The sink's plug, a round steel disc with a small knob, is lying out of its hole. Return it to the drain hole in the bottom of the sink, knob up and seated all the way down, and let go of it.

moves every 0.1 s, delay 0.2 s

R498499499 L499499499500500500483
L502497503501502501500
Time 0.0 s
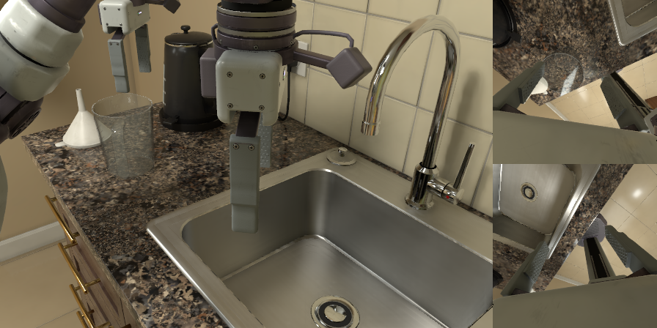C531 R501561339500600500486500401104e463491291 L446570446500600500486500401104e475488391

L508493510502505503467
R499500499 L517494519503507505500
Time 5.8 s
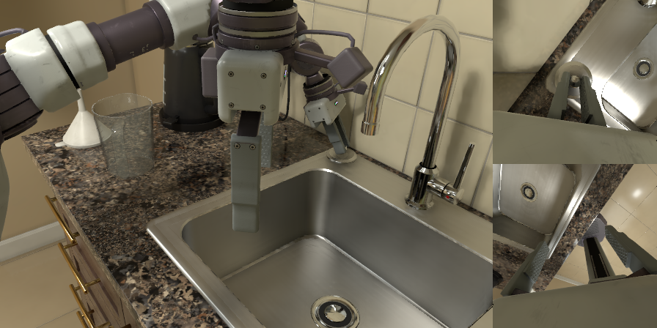C531 R502561339500600500486500401104e463491290 L555618462542590485454507411019e487531429

L489480458501514501500
L488486449500515501500
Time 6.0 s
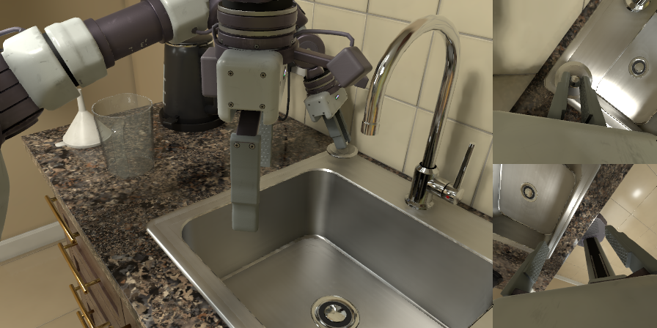C531 R501561339500600500486500401104e463491290 L554614459541590484451507413019e487527427

L488491445500514501500
L488497444501513502500
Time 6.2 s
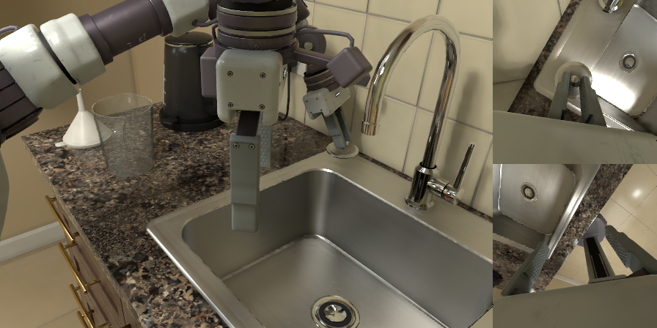C531 R501561339500600500486500401104e463491290 L552610450539590480442507419019e488522421

L489503444501512502500
L491512447501511501500
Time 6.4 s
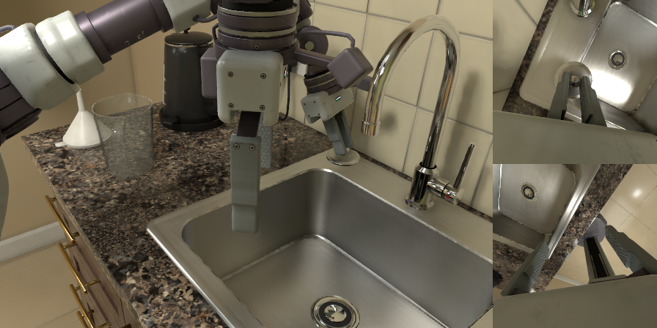C531 R502561338500600500486500401104e463491290 L550609439537590477435507425019e490518413

L493522451500511500500
L495530455500511500500
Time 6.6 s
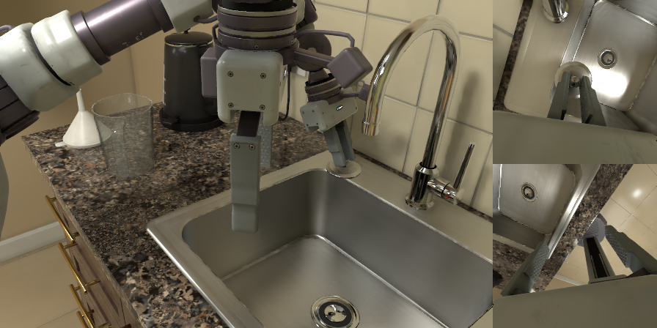C531 R501561339500600500486500401104e463491291 L548610428533591475429507430019e493516404

L496535458499511500500
L496538462499511500500
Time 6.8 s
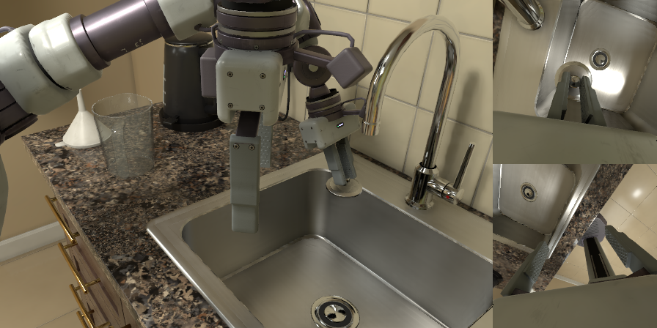C531 R501561338500600500486500401104e463491291 L547615418532591473423507436019e495517397

L495540464500511500500
L494541465500512500500
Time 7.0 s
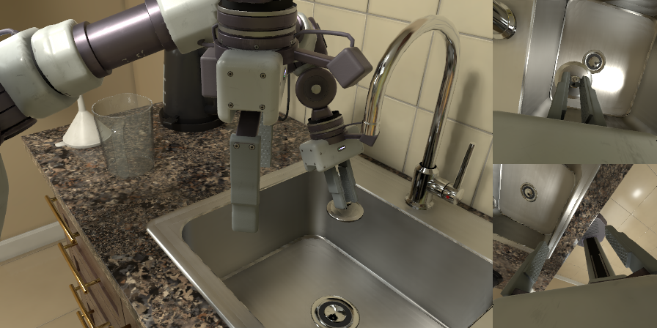C531 R502561339500600500486500401104e462491291 L547623410529591470419507442019e497521392

L493541466499512499500
L492538469499511499500
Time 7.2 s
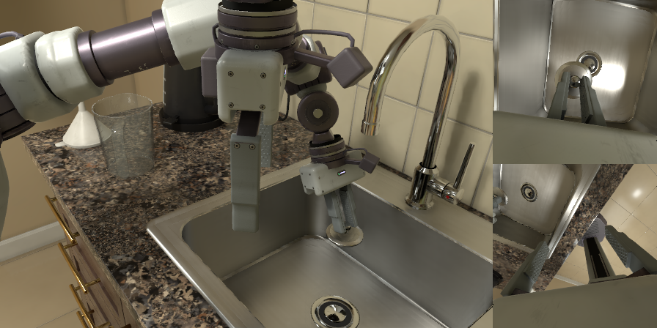C531 R502561339500600500486500401104e462491291 L546632403526591468414507449019e500527388

L492533474499510499500e506534485
L493525480499508499500e505533488
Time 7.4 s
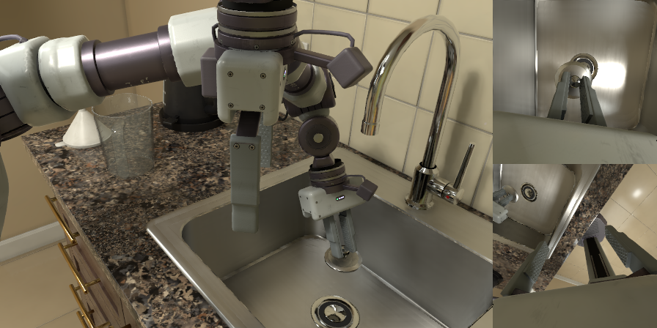C531 R502561338500600500486500401104e462491291 L545640396524590465410507457019e502534385

L495518486498505500500e503526494
L497509491499502500500e501512498
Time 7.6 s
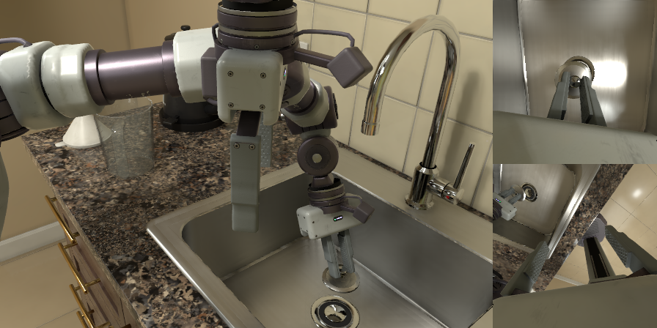C531 R501561339500600500486500401104e462491291 L543647391522590463407507463019e503540382

hold
hold
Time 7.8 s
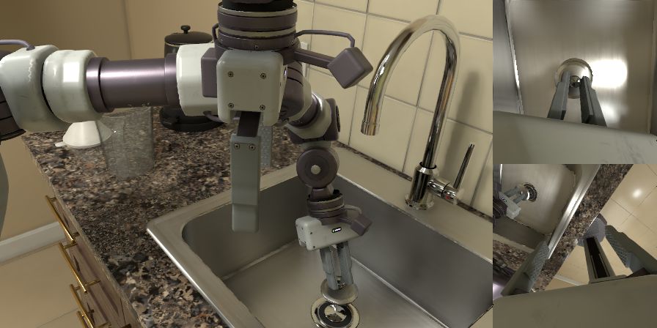C531 R502561339500600500486500401104e463491291 L543650389520590461406506465019e503545380

hold
hold
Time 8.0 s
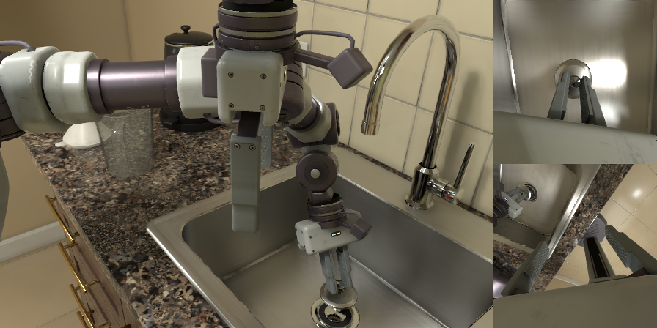C531 R502561339500600500486500401104e463491291 L543651388520590461406506466019e503546380

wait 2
L499499500
L499499501
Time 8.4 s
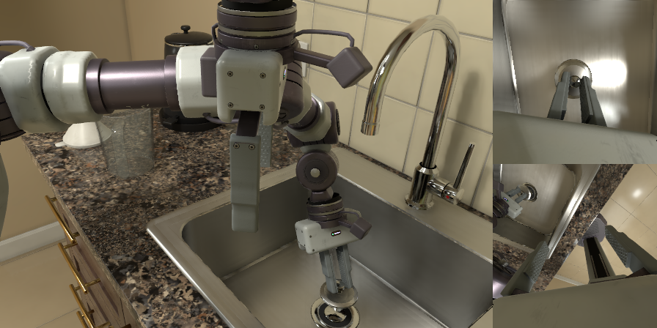C531 R502561339500600500486500401104e463491291 L543651388520590461406506466019e503546380

hold
L499499500
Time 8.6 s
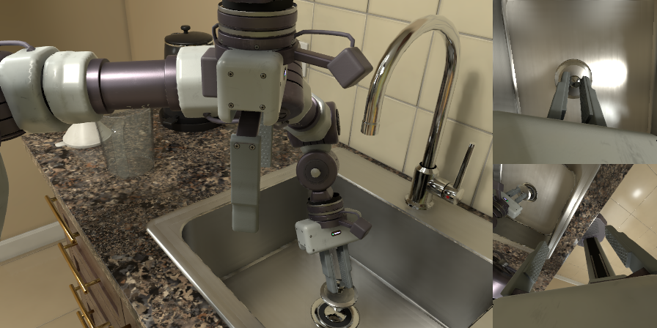C531 R502561339500600500486500401104e463491291 L543651388520590461406506466019e503546380

hold
L499499499
L499501499
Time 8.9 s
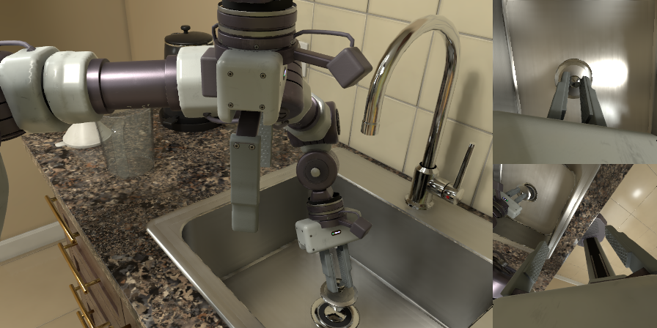C531 R501561339500600500486500401104e463491291 L543651389520590461406506466019e504546380

L498508499
L497516499
L497521499
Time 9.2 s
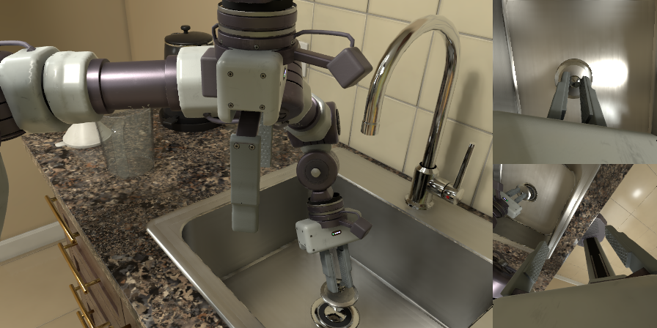C531 R501561339500600500486500401104e463491291 L543651389520590461406506466019e504546380

L498521499500500499500e501524502
L498517499e500522499
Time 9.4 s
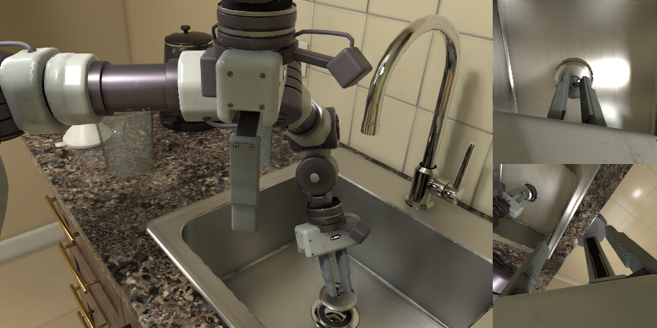C531 R501561339500600500486500401104e463491291 L543655389520590461406506466019e504549381

L498513499e500519500
L498509499e500515501
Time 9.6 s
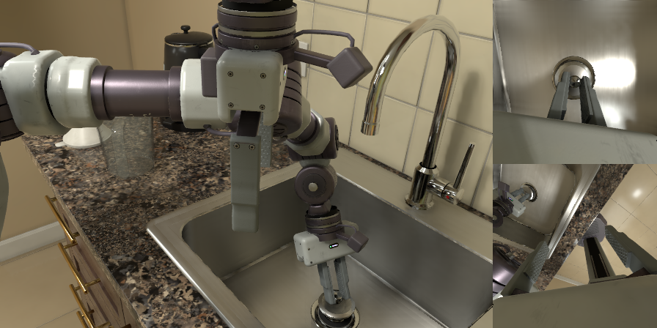C531 R502561339500600500486500401104e463491291 L542659389520590461406506465019e504553381

L499506499e500510503
hold
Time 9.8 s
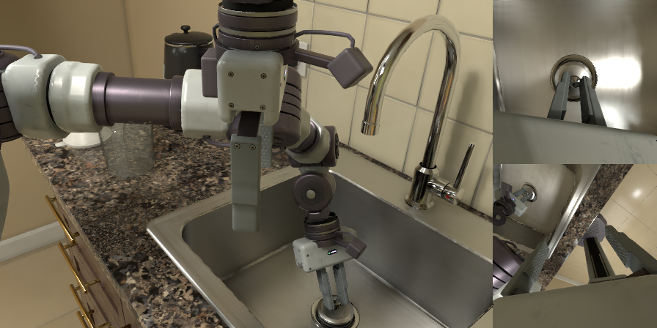C531 R502561339500600500486500401104e462491291 L542662389521590461406507466019e504556381

hold
hold
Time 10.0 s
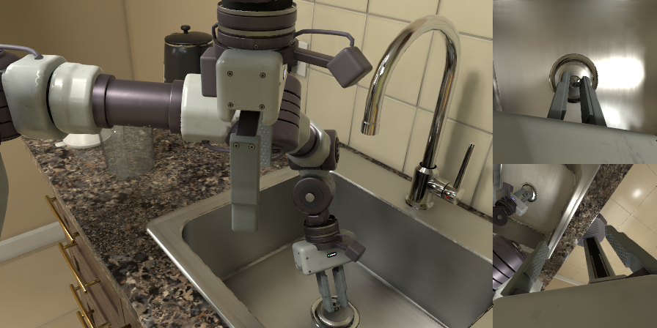C531 R501561339500600500486500401104e463491291 L542663389521590461406506466019e504558381

L499499499500500500500
hold
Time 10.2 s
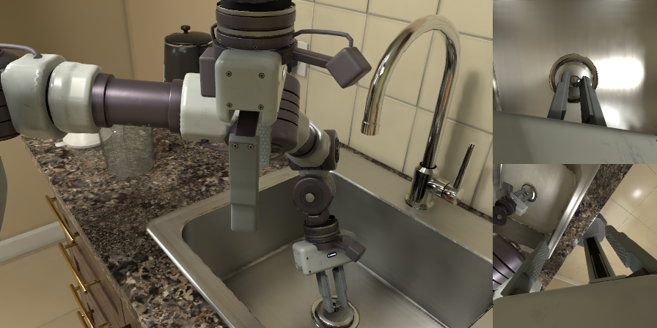C531 R501561339500600500486500401104e463491291 L542663389521589460406506465019e504558381

hold
hold
